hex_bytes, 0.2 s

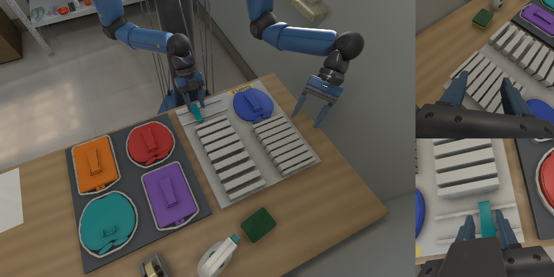R -47 679 521, 23 84 -49, -91 0 -41, 40. L 301 572 390, -37 73 -58, -83 2 56, 60. Base. Camera 741, 0 87 49, 100 0 0

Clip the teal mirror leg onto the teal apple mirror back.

7A980488B8008008009308008008008008008005D8800800800
